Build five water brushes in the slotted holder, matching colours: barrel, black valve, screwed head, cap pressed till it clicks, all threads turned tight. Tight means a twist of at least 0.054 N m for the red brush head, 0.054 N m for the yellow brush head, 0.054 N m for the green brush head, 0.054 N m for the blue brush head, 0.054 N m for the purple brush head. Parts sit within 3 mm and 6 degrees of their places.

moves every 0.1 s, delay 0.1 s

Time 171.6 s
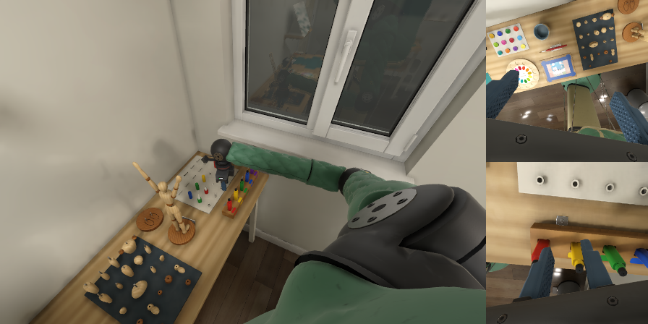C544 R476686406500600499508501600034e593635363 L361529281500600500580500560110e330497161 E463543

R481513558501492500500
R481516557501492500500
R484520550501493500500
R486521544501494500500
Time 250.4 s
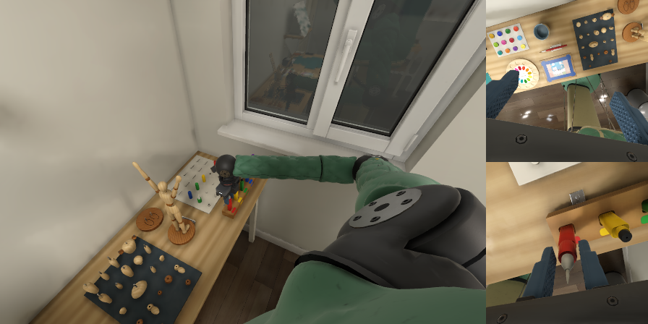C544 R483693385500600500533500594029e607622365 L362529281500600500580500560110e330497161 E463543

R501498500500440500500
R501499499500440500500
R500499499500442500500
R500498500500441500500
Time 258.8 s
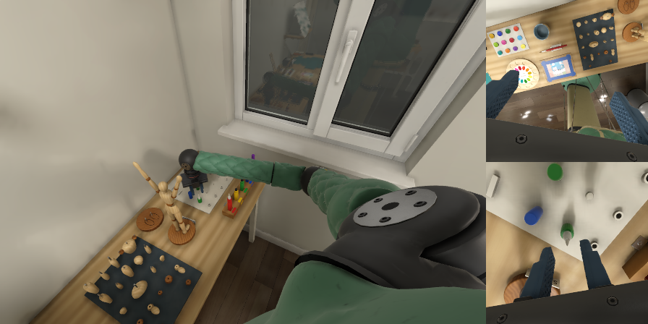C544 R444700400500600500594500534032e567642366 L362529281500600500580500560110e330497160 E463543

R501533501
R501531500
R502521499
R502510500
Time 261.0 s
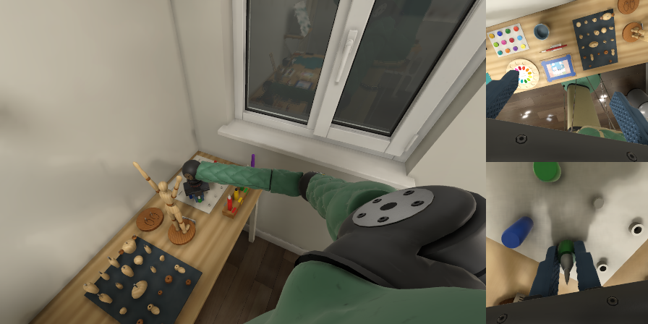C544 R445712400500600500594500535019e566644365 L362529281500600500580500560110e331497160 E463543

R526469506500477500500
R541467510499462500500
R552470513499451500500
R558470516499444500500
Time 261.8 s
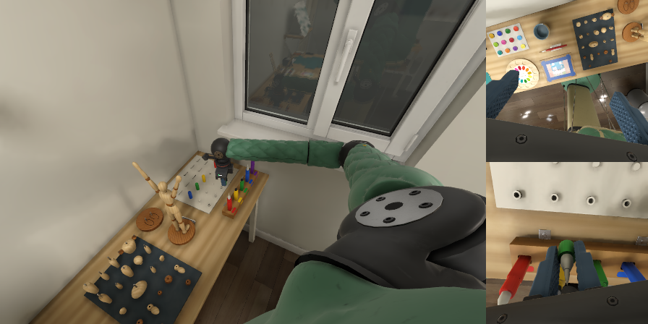C544 R482688410500600501494499600019e602612374 L362529281500600500580500560110e330497160 E463543

R546476512499455500500
R535482508500465499500
R524488505500477499500
R511493502500488500500
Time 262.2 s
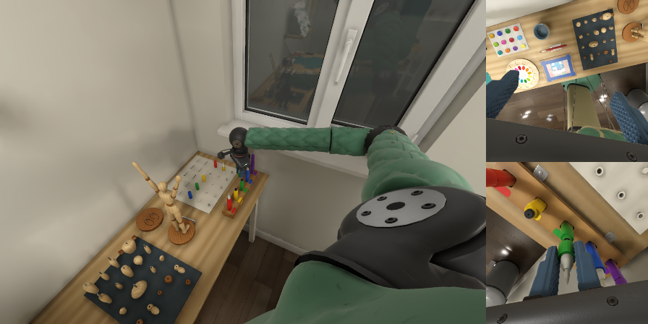C544 R497681414500600500446500584019e614600372 L362529281500600500580500560110e330497160 E463543

hold
hold
hold
hold
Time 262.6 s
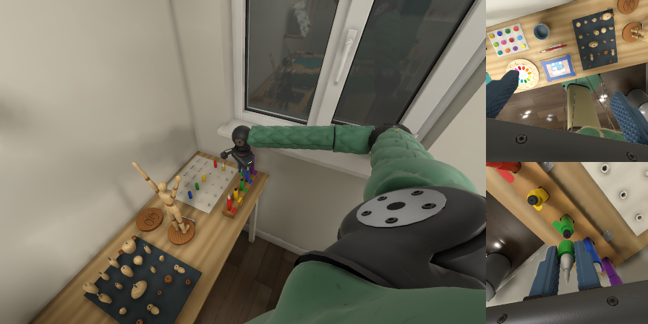C544 R498680415500600500443500582019e615599372 L362529281500600500580500560110e330497160 E463543

hold
R500498498
hold
R499498498
hold
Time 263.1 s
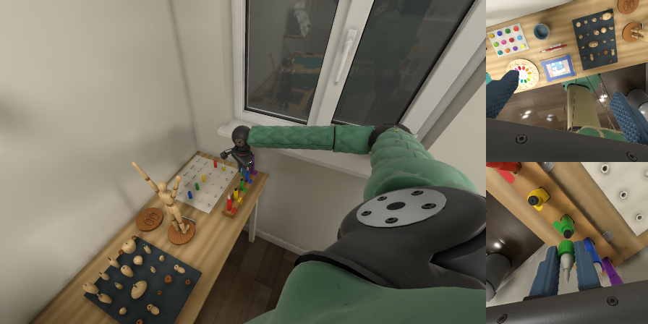C544 R498680414500600500443500582019e615599372 L362529281500600500580500560110e330497160 E463543

hold
hold
R500507499
R499515499
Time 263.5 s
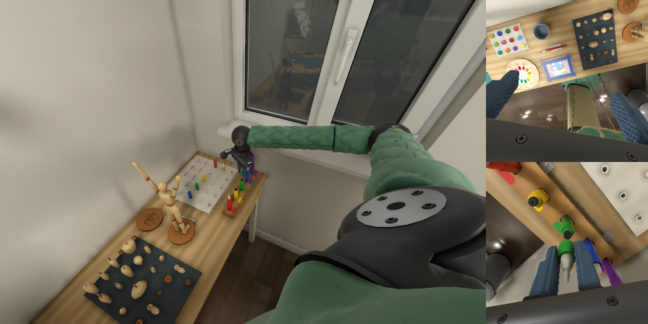C544 R497681414500600500443500582019e614600372 L362529281500600500580500560110e330497160 E463543

R499519499
R500516499
R501512499
R500507499
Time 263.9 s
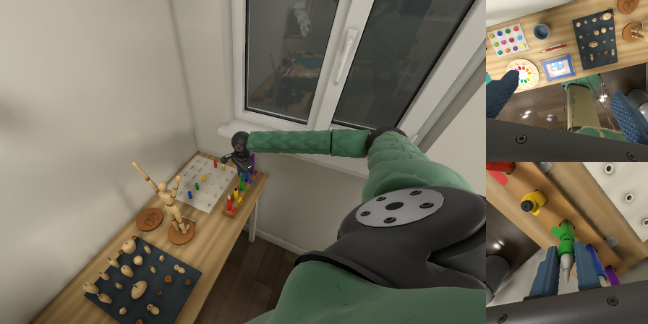C544 R497689414500600500443500582019e613603372 L362529281500600500580500560110e330497160 E463543

R500504499
hold
hold
R500499499
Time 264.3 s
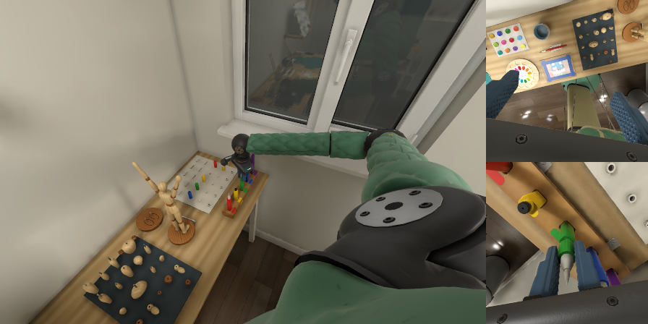C544 R497690414500600500443500582019e613604372 L362529281500600500580500560110e330497160 E463543

hold
hold
R500499499
R500500500
R500502499
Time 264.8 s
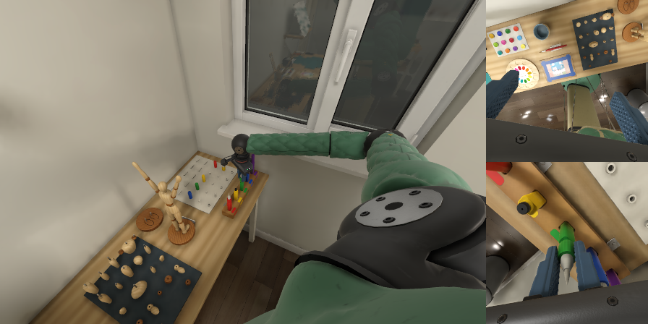C544 R497691414500600500443500582019e612604372 L362529281500600500580500560110e330497160 E463543

R501503499
hold
R500503499
R500503499
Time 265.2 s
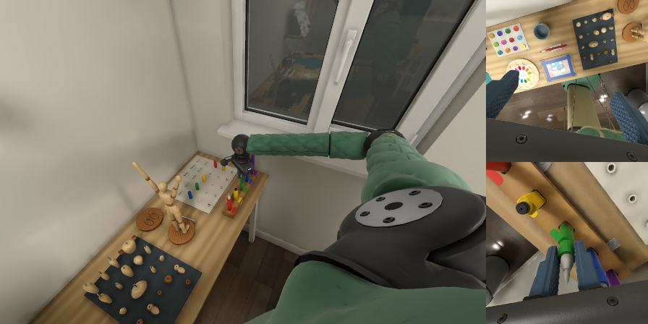C544 R497691415500600500443500582019e612604372 L362529281500600500580500560110e330497161 E463543

hold
R501502499
R501499498
R502496498
R502495498
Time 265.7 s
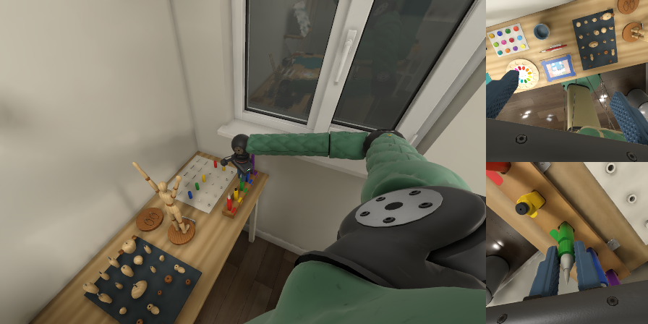C544 R497691415500600500443500582019e613604372 L361529281500600500580500560110e330497161 E463543

R501496499
R500499499
R500501499
R500503499
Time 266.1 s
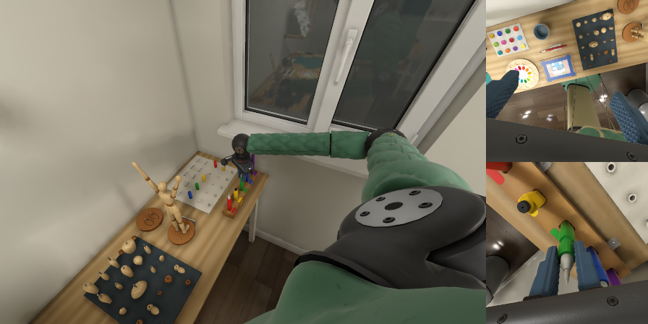C544 R497690414500600500443500582019e613604371 L362529281500600500580500560110e330497160 E463543

R500503499
R501503499
hold
R501503499500500499500
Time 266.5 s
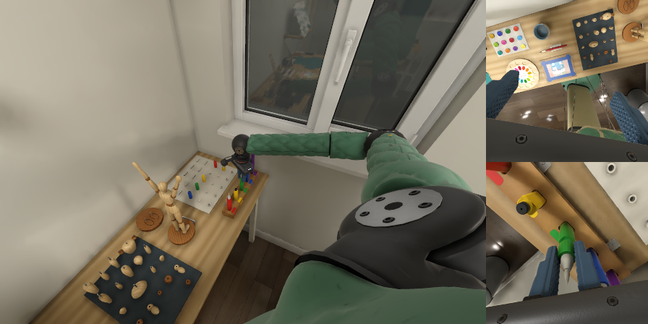C544 R497691415499600500443500582019e613604372 L362529281500600500580500560110e330497161 E463543

hold
hold
R501503499500507500500
R502503499500515500500
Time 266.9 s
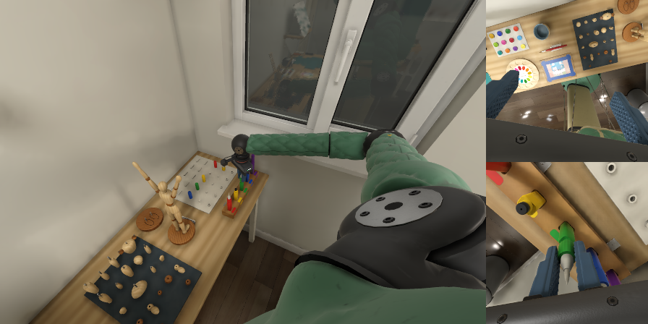C544 R497691415500600500443500582019e612604372 L361529281500600500580500560110e330497161 E463543

R502503498500524500500e494505501
R502503498500530499500
R501503498500534499500
R501503498500535500500
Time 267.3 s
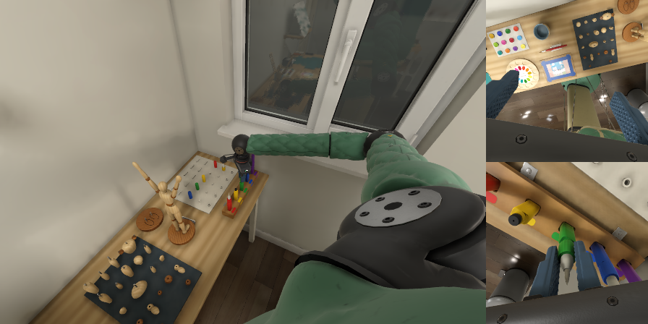C544 R497691415500600500475500597019e612605371 L361529281500600500580500560110e330497161 E463543

R501503498500536500500
R501503499500535500500
R500500499500535500500
R501499499500533500500
